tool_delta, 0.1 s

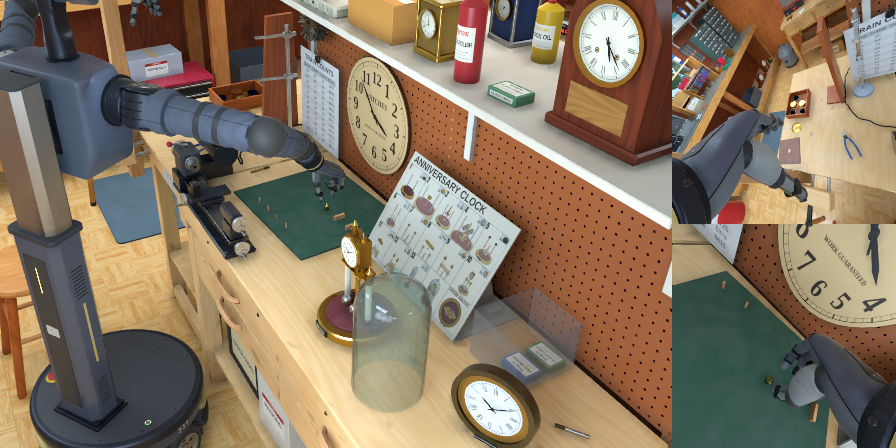R -21 1050 1795, 0 100 0, 78 0 62, 14, tips 14 26 125, 15 67 125, 6 43 74, -10 40 66, -21 39 59. L -582 655 2196, 0 100 0, -48 0 -88, 96, tips 15 12 123, 21 -106 124, 4 -106 125, -13 -107 122, -28 -104 102. Base. Camera 1111, 0 54 84, 100 0 0

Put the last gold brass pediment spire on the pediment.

R500500516500500500500t500500500i500501500m500500500r500500500l500500500 L500500500 B500500500
